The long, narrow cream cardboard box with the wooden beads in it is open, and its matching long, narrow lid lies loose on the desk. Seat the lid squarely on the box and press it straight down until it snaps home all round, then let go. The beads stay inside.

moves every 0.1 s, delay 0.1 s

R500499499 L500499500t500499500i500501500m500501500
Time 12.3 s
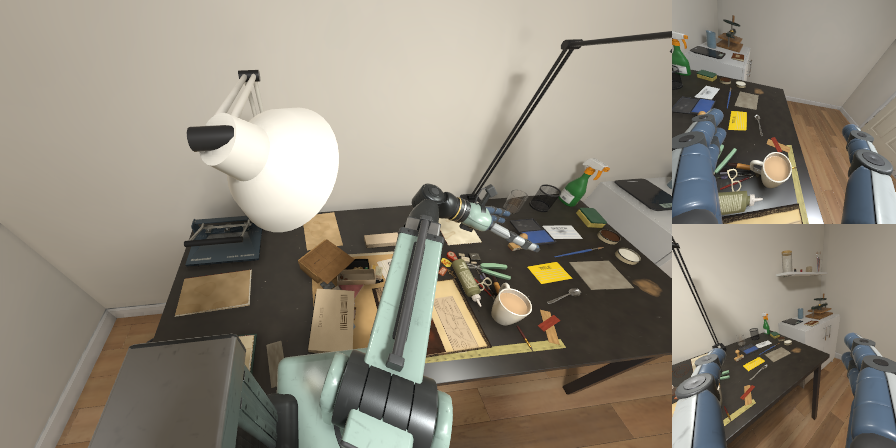C545 R669609264558507581581502442126t500425646i512574647m488574647e609607210 L613623374594529484492474404126t500575645i512426647m488426647e546608360

L497502502500500501500t500488500i500512500m500512500
L492506507501500502500i500512500m500512500
L484513514502499505500t500489500i500511500m500511500
L476520522503499507500t500493499i500510499m500510499
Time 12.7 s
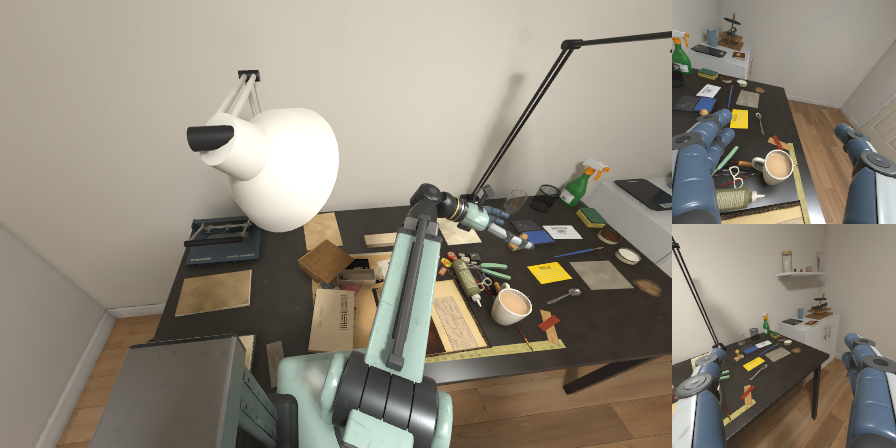C545 R669609264558507581581502442126t500425646i512574647m488574647e609607210 L611625375594530484492474404110t500564646i512437647m488437647e545608361

L469527529503499509500t500494500i500504500m500504500
L465532533504499511500t500494500i500504500m500504500
L462534536504498512500t500502500i500503500m500503500
R501500500 L461534536504498512500t500493502i500511501m500511501
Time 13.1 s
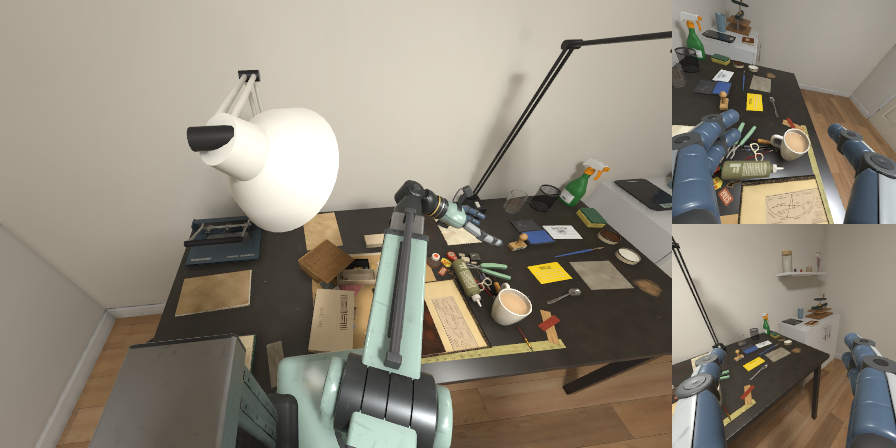C545 R669609264558507581581502442126t500425646i512574647m488574647e609607210 L600635385590541487496478403097t500557646i512443647m488443647e540610368

L461534536504498512500t500498500i500502500m500502500
L461534536504499512500t500495500i500504500m500504500
L461534536504499512500t500487499i500508500m500508500
L461535537504498513500t500501499i500497499m500497499
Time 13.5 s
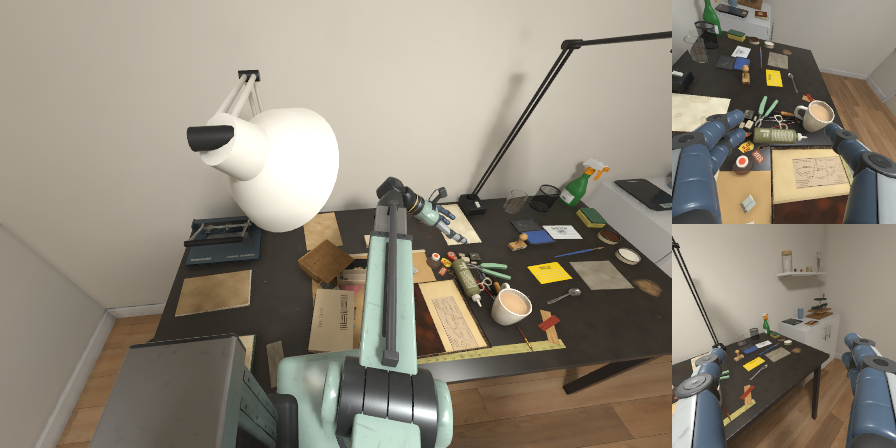C545 R669609264558507581581502442126t500425646i512574647m488574647e609607210 L587647399584553491501482402088t500554646i512449647m488449647e532614378

L461535536504498512500
L461534536505498512500i500493500m500493500
L461535535505499511500i500497500m500497500
L462536535504498510500
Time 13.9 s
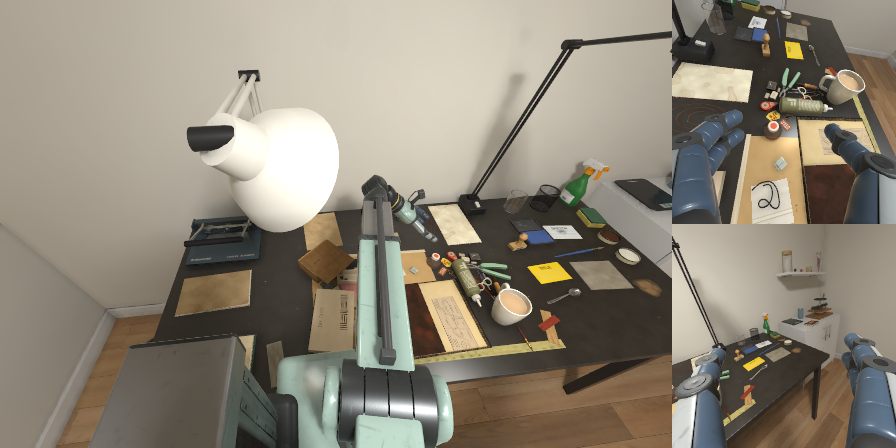C545 R669609264558507581581502442126t500425646i512574647m488574647e609607210 L573660412576565496505488401092t500555646i512446647m488446647e525619388

L463538535504498509500
L463539535504498508500
L463540534504498507500
L463540533504498506500
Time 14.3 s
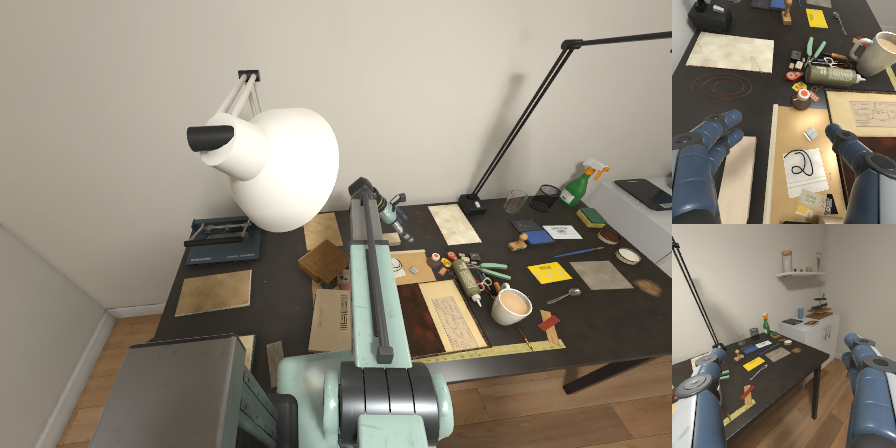C545 R669609264558507581581502442126t500425646i512574647m488574647e609607210 L560674424569572500508493401092t500555645i512446647m488446647e518626398

L465539531504499505500
L468537529504499504500
L474530524503499503500
L481522518503499503500
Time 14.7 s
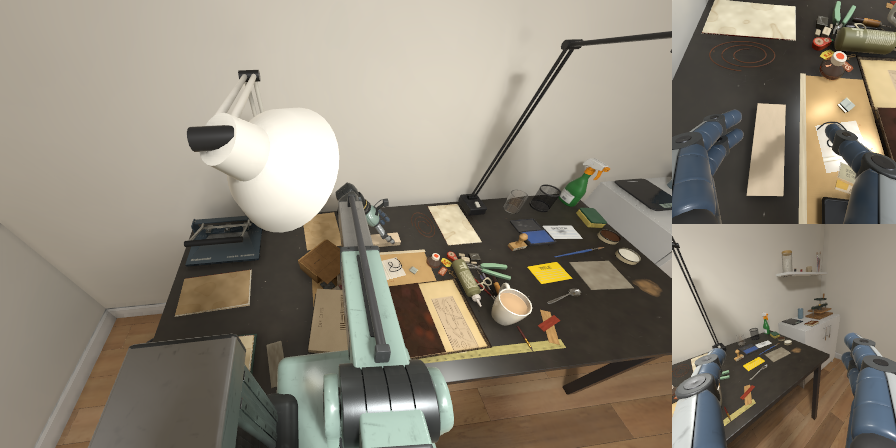C545 R669609264558507581581502442126t500425646i512574647m488574647e609607210 L548688436565576504509498400092t500555645i512446647m488446647e510636407

L488513511502499502500
hold
hold
L500499499
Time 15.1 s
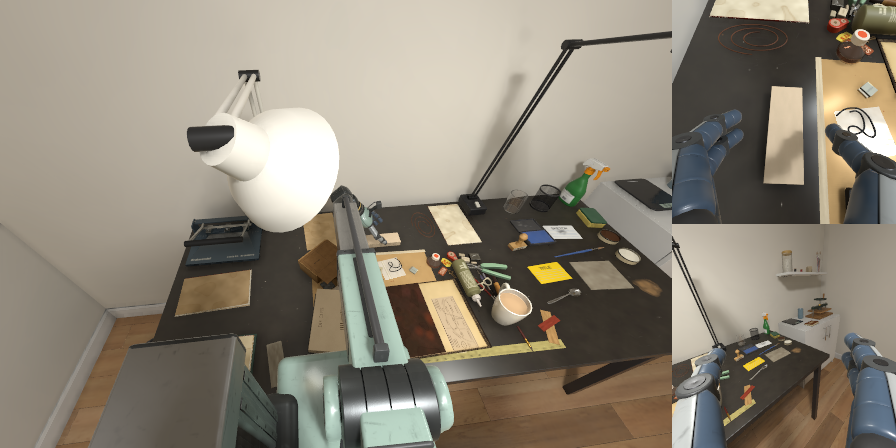C545 R669609264558507581581502442126t500425646i512574647m488574647e609607210 L543693440564577506510500401092t500555645i512446647m488446647e506641411

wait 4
L501498499
hold
hold
L501498499
hold
hold
L502503499500500503500t500490500i500507500m500507500
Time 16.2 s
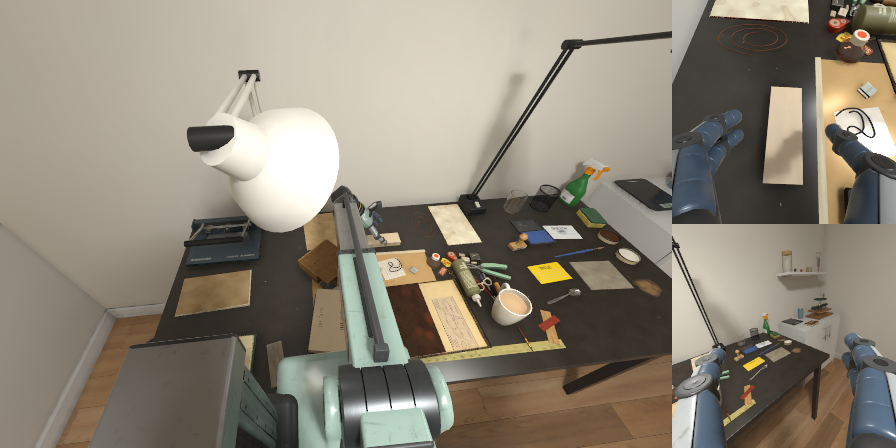C545 R669609264558507581581502442126t500425646i512574647m488574647e609607210 L544693439564577507510500401092t500555645i512446647m488446647e506641411

L505509499499500506500t500485500i500512500m500512500
L507516499499500509500t500487500i500512500m500512500
L508521499499500510500t500494500i500512500m500512500
L508521499499500509500t500498500i500512500m500512500
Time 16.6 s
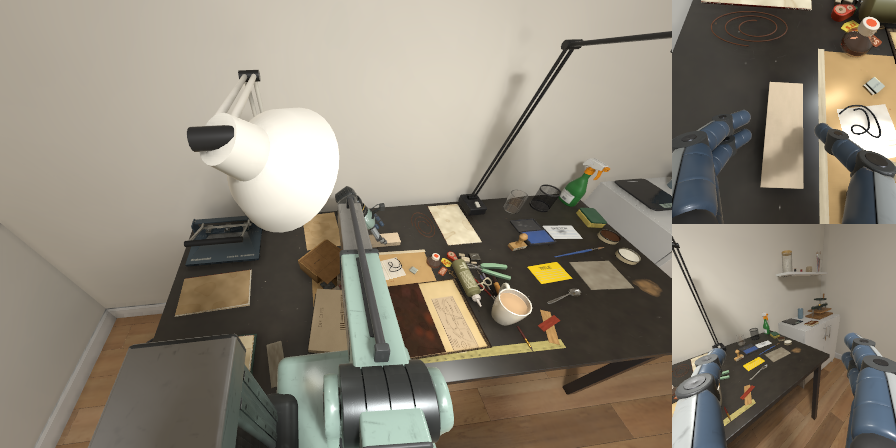C545 R669609264558507581581502442126t500425646i512574647m488574647e609607210 L545698439557582506510500401066t500542645i512458647m488458647e511642411

L506520499499500508500t500498500i500512500m500512500
L504514499t500493500i500512500m500512500
L501509499t500489500i500512500m500512500
Lt500488500i500505500m500505500
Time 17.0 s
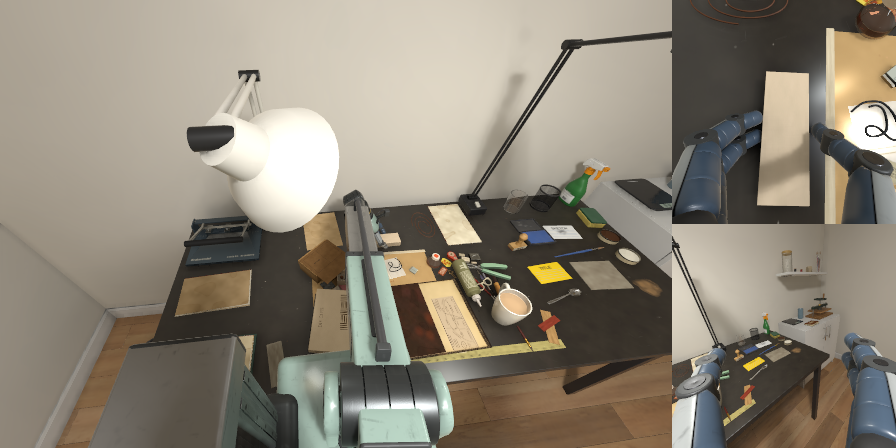C545 R669609264558507581581502442126t500425646i512574647m488574647e609607210 L547703439551586505510500401051t500538646i512470647m488470647e515645411

L500503499t500501500i500500499m500505500
Lt500496499i500505499m500504499
Lt500487497i500513497m500511498
Lt500478494i500518495m500516496
Lt500477494i500518495m500517496
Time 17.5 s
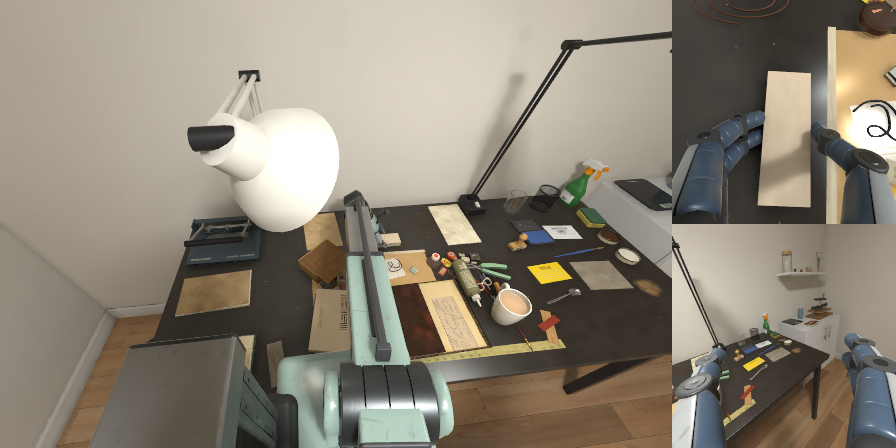C545 R669609264558507581581502442126t500425646i512574647m488574647e609607210 L547703440551586506510501401047t500535646i512472647m488471646e515645412

Li500519495m500518496
Lm500518495
hold
L500501498
L499494496
L499483494
L497466492
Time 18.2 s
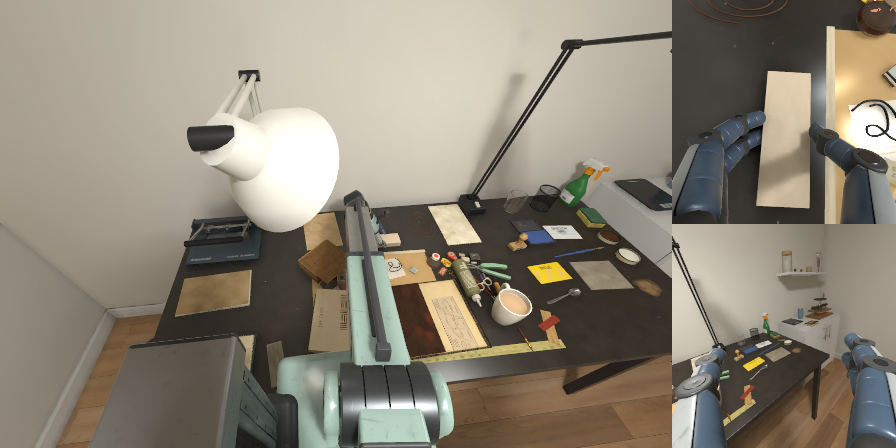C545 R669609264558507581581502442126t500425646i512574647m488574647e609607210 L546703439551586505510500401045t500534645i512472647m488472646e515645411

R500499499 L495453487
L491450475500501500500
L487455462500502500500
L482469449500503499500
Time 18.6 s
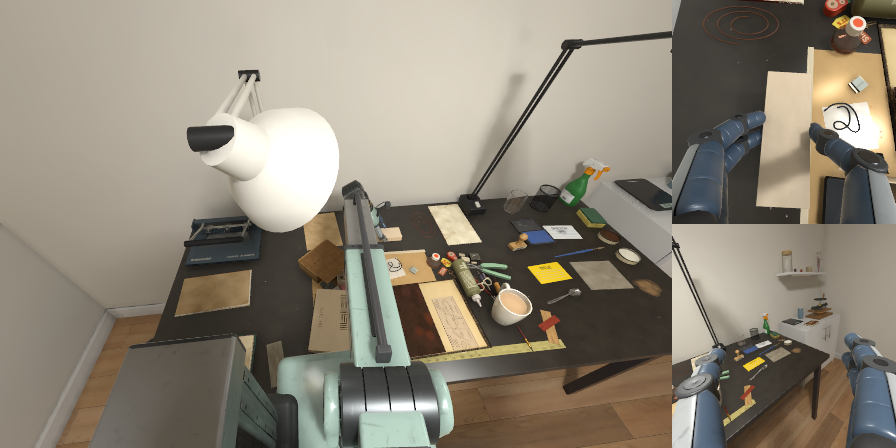C545 R669609264558507581581502442126t500425646i512574647m488574647e609607210 L544688433551586505510500400045t500534645i512472647m488472646e514634407

L479483441500503499500
L477494437500503499500
L477498436501503500500
L476499435501503500500
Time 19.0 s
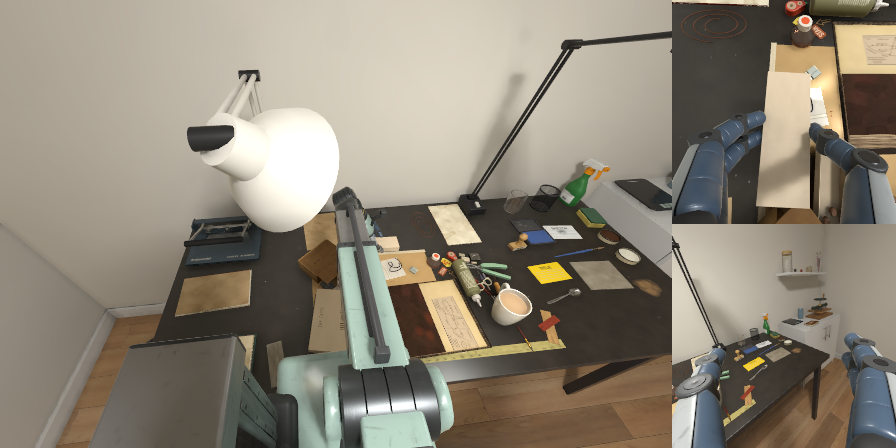C545 R669609264558507581581502442126t500425646i512574647m488574647e609607210 L536682413552585504507501400045t500534645i512472647m488472646e508627388

L477500436500503500500
L479505441500503500500
L482510450500503500500
L488516465
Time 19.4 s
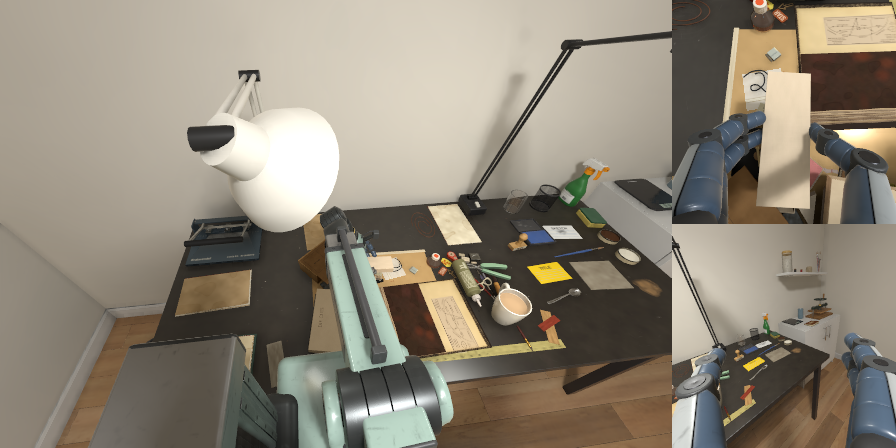C545 R669609264558507581581502442126t500425646i512574647m488574647e609607210 L528683392552585504503502400045t500534645i512472647m488472646e501627367

L493518479
L497513491
hold
hold
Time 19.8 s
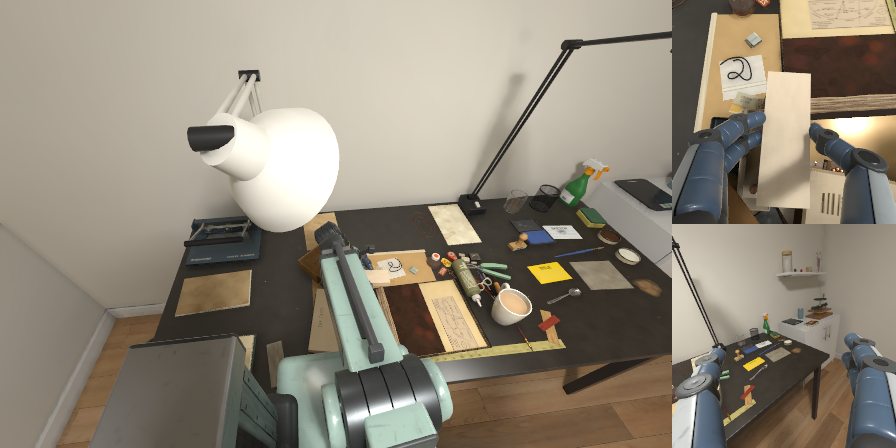C545 R669609264558507581581502442126t500425646i512574647m488574647e609607210 L526689385553585503502502400045t500534645i512472647m488472646e499631359

hold
L498505503501501501500
L496511507502501502500
L493513509504500503500
L492510509506500503500
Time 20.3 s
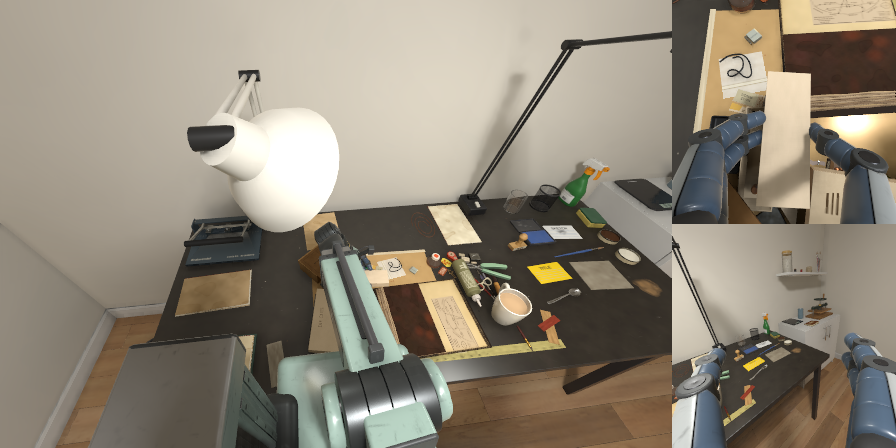C545 R669609264558507581581502442126t500425646i512574647m488574647e609607210 L525690386552586503501503400045t500534645i512472647m488472646e498633360

L489506509507500503500
L488503510507500503500
L487502510505500502500
L487500509
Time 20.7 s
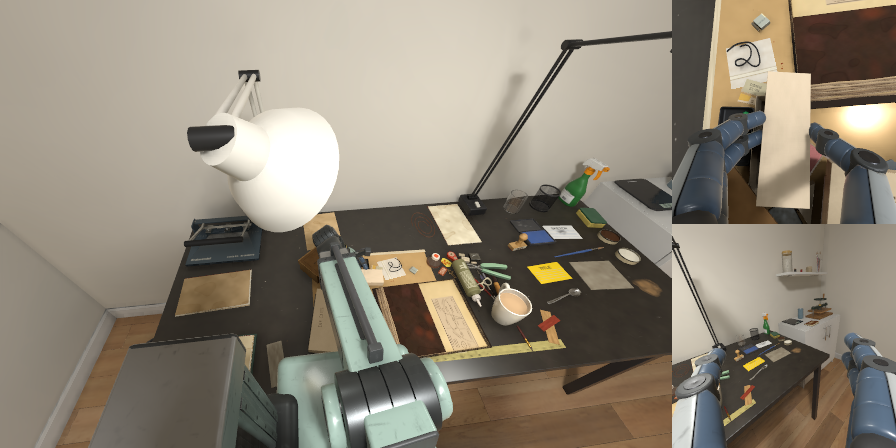C545 R669609264558507581581502442126t500425646i512574647m488574647e609607210 L521694390548587510501511401045t500534645i512472647m488472646e496635360

L490500506502500501500
L493499504
L495500502501500499500
L497501502500500497500
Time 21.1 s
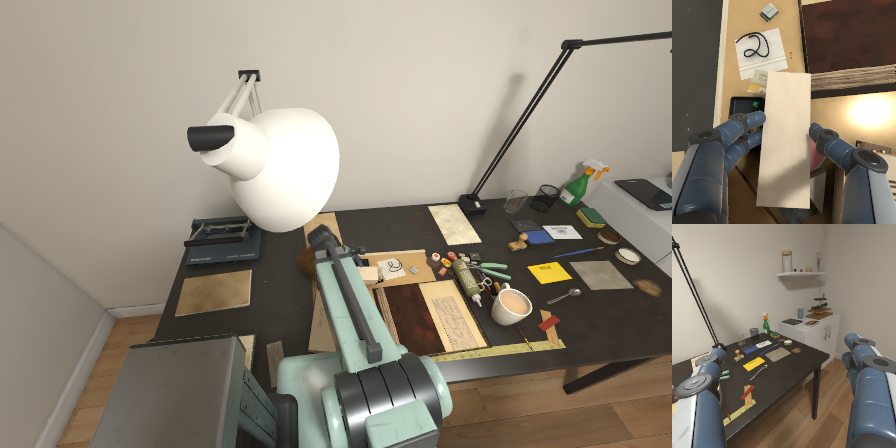C545 R669609264558507581581502442126t500425646i512574647m488574647e609607210 L518694392548587512501513401045t500534645i512472647m488472646e495635361

L498501501500500496500
L499501502500500496500
L499501502
L499500504
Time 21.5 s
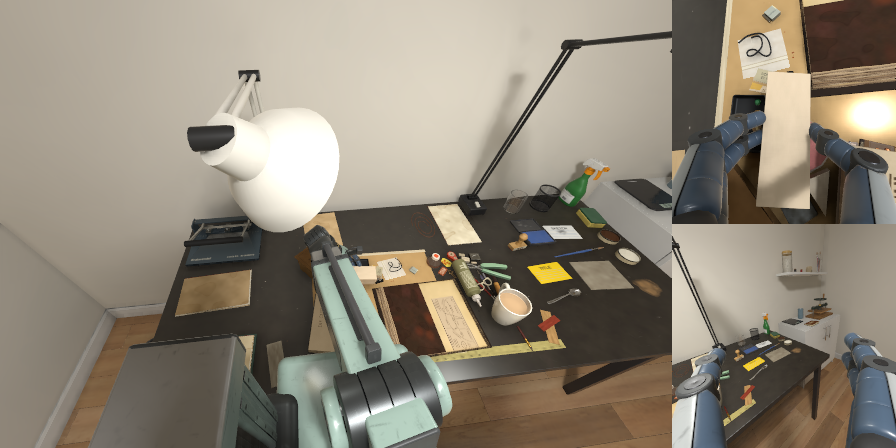C545 R669609264558507581581502442126t500425646i512574647m488574647e609607210 L517695393551585512501513401045t500534645i512472647m488472646e492636362

L500500504497500499500
L500500505494500500500
L500501504492500500500
L500502503492500500500
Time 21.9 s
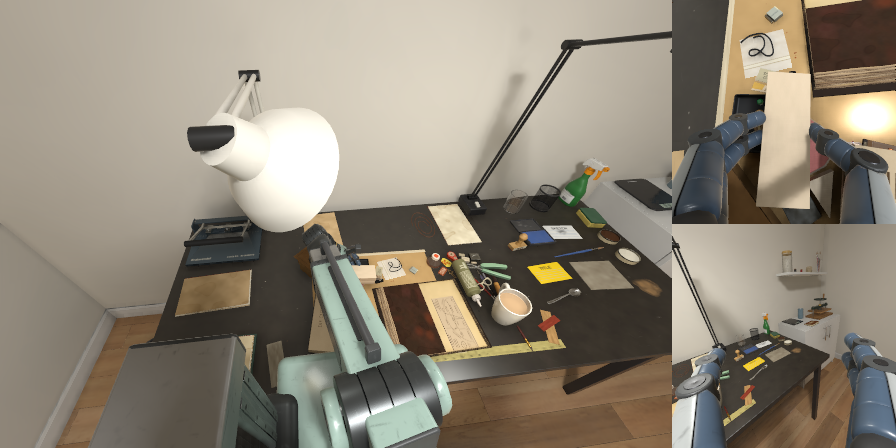C545 R669609264558507581581502442126t500425646i512574647m488574647e609607210 L516695394552585510502510401045t500534645i512472647m488472646e491637365

L501503502493500500500
L501504501
hold
L501501500499500500500
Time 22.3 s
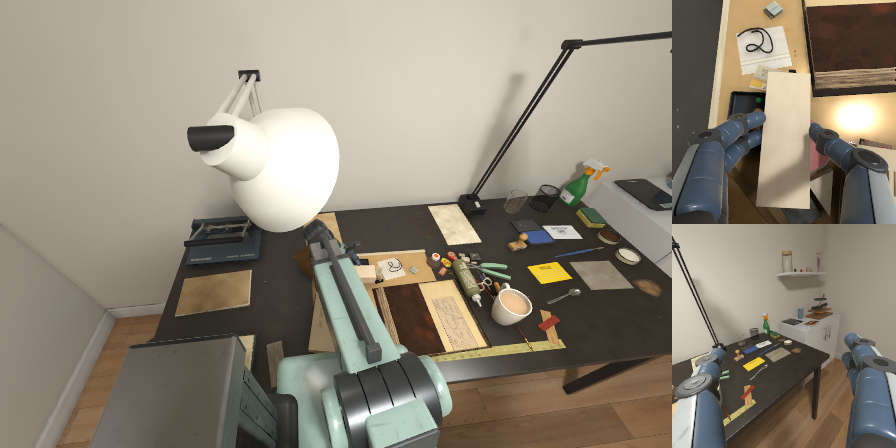C545 R669609264558507581581502442126t500425646i512574647m488574647e609607210 L516696395552585503502502400045t500534645i512472647m488472646e491638370

hold
hold
hold
L500501500
L500504500
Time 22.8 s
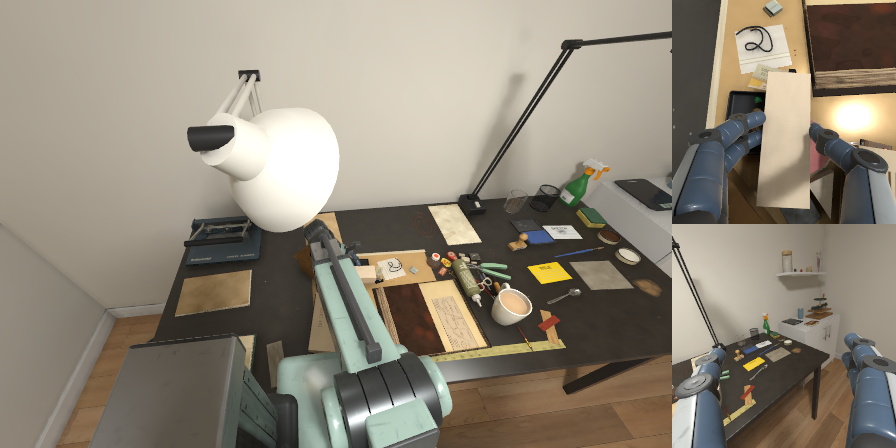C545 R669609264558507581581502442126t500425646i512574647m488574647e609607210 L516697395552585502502501400045t500534645i512472647m488472646e491638371

L500505499
L500506499
L500505499
L500506500
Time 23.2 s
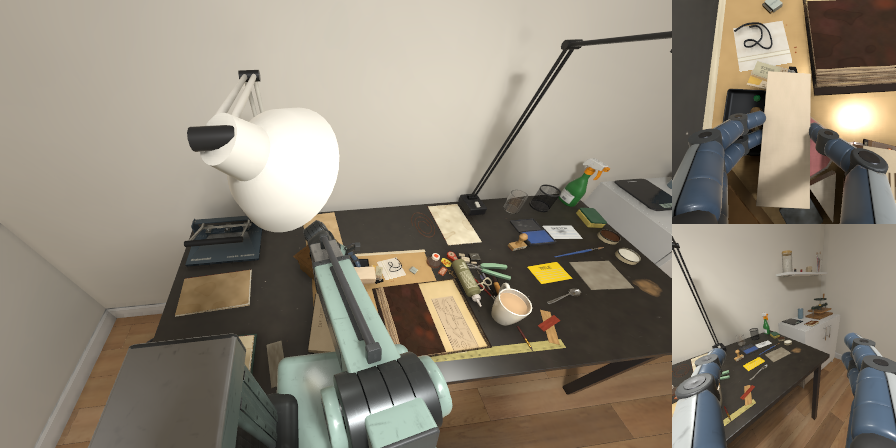C545 R669609264558507581581502442126t500425646i512574647m488574647e609607210 L516699395552585502502501400045t500534645i512472647m488472646e491640371

L501505500
L501505500
L501506500
hold
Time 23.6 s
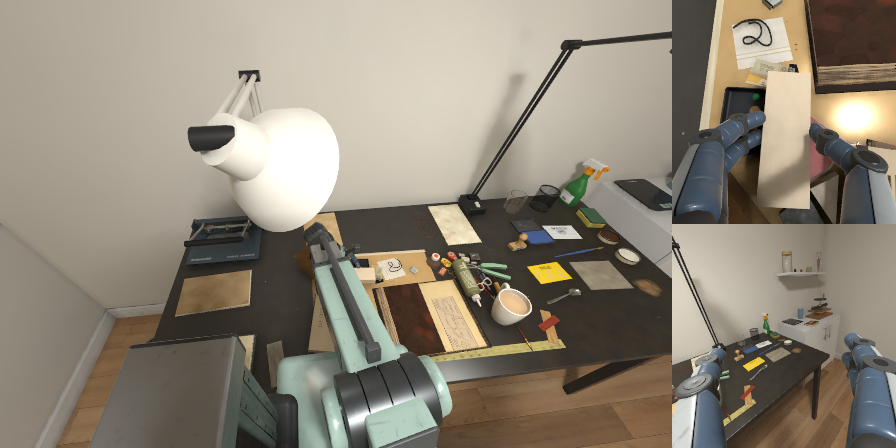C545 R669609264558507581581502442126t500425646i512574647m488574647e609607210 L516700395552585502502501400045t500534645i512472647m488472646e491641371

L500506500t500478494i500520494m500517496
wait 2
L501502500t500489498i500510498m500508499
L501499499t500500501i500500501m500501500
L501499499t500502500i500498500m500498500
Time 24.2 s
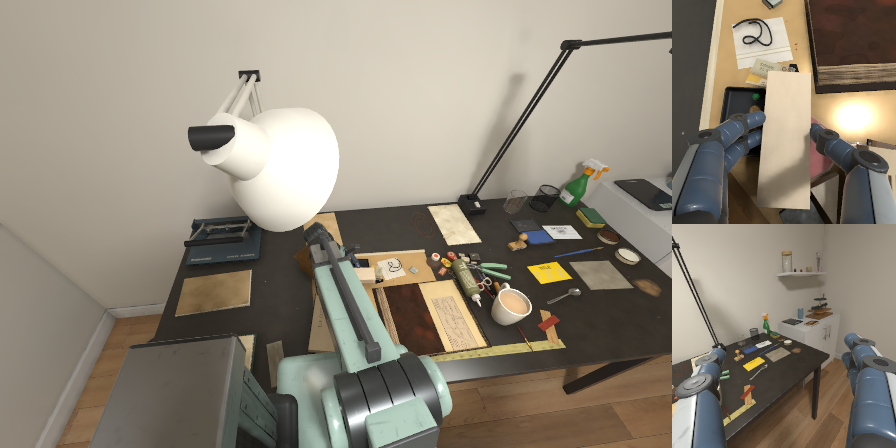C545 R669609264558507581581502442126t500425646i512574647m488574647e609607210 L516700396552585502502501400045t500534645i512472647m488472646e490641371

L501498499t500504500i500496500m500496500
L501492500t500510499i500486499m500488500
L501484500t500520499i500477499m500478500
L502471498500499498500t500513500i500481499m500482500
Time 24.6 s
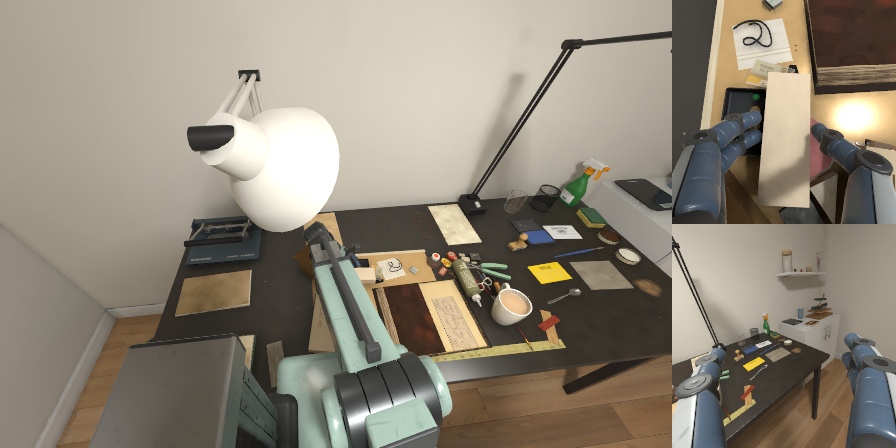C545 R669609264558507581581502442126t500425646i512574647m488574647e609607210 L516699395552585502502501400060t500541645i512464647m488465646e491640371

L503461496500497496500i500489500
L506451492501493492500i500497500
L509447489501490489500
L511448488501489487500
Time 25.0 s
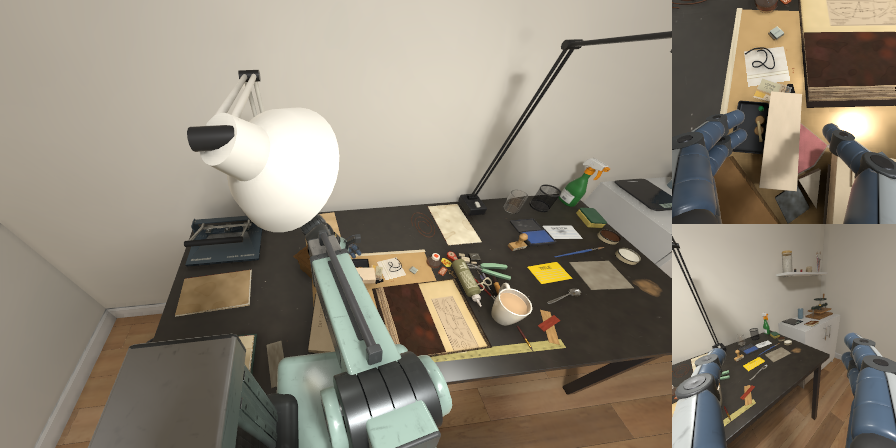C545 R669609264558507581581502442126t500425646i512574647m488574647e609607210 L518685394557582505507501400085t500552645i512449647m488450646e490632368

L510454489501489488500
L508464492501492490500
L506475494500494493500
L504485496500497495500
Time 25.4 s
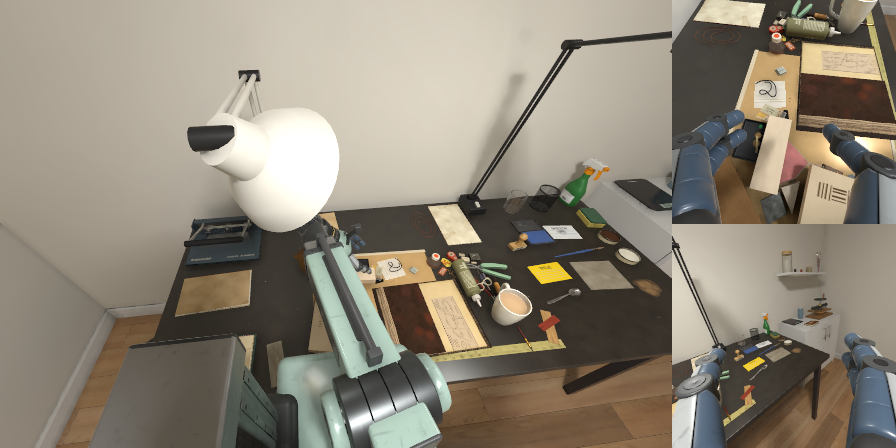C545 R669609264558507581581502442126t500425646i512574647m488574647e609607210 L521670391566574513519501402086t500552645i512449647m488450646e489623359

L502493498
hold
hold
hold
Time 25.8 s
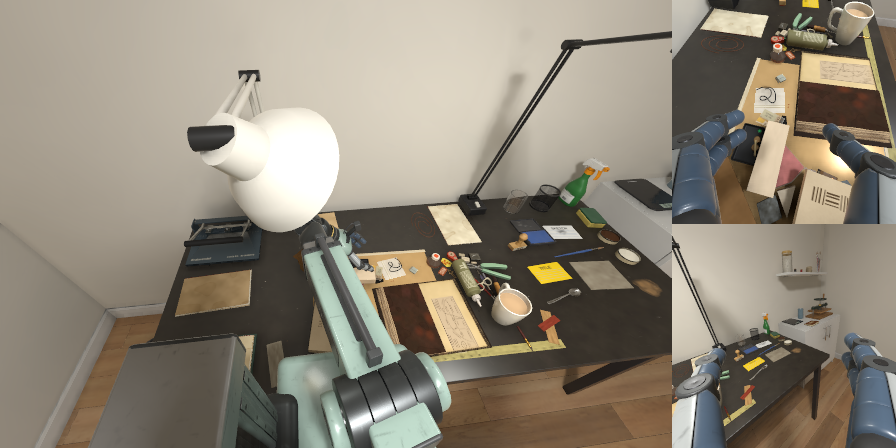C545 R669609264558507581581502442126t500425646i512574647m488574647e609607210 L522667390568572514521500402086t500552645i512449647m488450646e488621357

hold
hold
hold
hold
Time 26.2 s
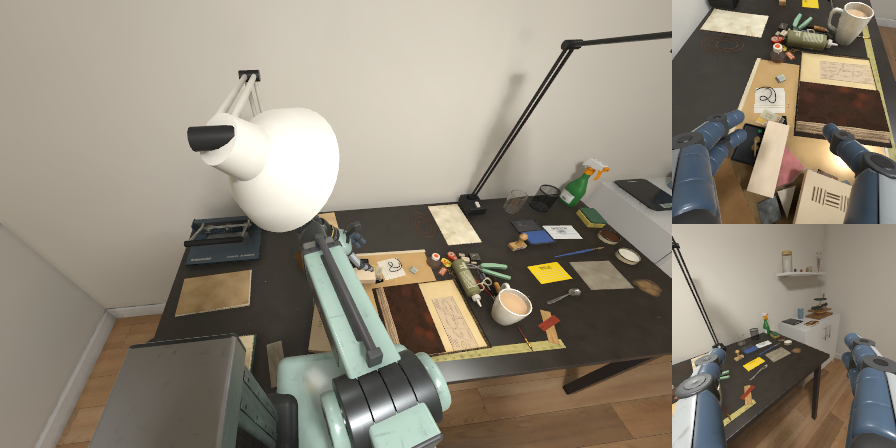C545 R669609264558507581581502442126t500425646i512574647m488574647e609607210 L522667390568572514521500402086t500552645i512449647m488450646e488621358

hold
hold
hold
hold
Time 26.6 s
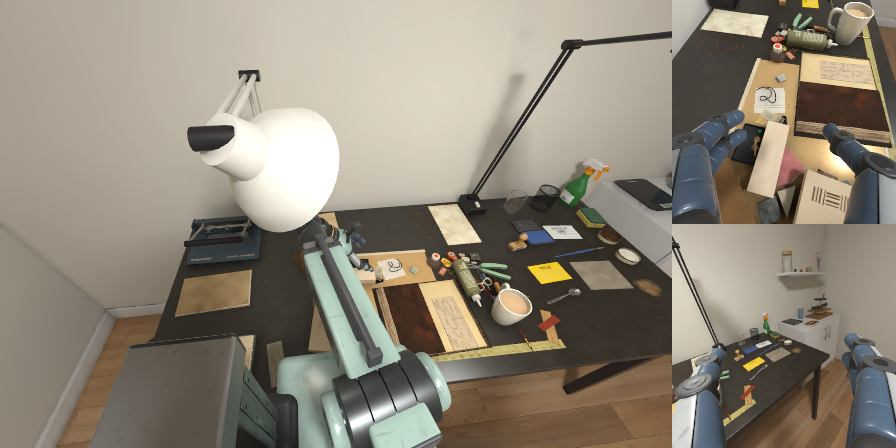C545 R669609264558507581581502442126t500425646i512574647m488574647e609607210 L522667390568572514521500402086t500552645i512449647m488450646e488621358

done
